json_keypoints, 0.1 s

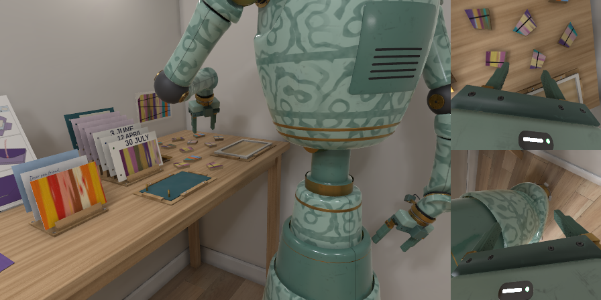R -11 -253 568, 38 31 -87, -15 -91 -39, 110. L 510 208 889, 38 -4 -92, 11 -99 9, 67. Base. Camera -632 523 1139, 91 -32 -28, -34 -94 -2
{"right": {"points": [-56.8, -290.8, 672.0, -1.2, -194.1, 593.3, -20.3, -312.1, 542.2]}, "left": {"points": [464.3, 212.5, 1000.1, 514.8, 164.8, 893.0, 505.2, 250.9, 885.4]}, "base": [0.0, 0.0, 0.000]}

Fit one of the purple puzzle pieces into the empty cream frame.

{"right": {"points": [-56.7, -290.8, 672.2, -1.2, -194.1, 593.5, -20.3, -312.1, 542.4]}, "left": {"points": [481.8, 251.0, 981.4, 515.6, 207.1, 866.4, 505.2, 293.3, 863.3]}, "base": [0.1, 0.0, 0.000]}
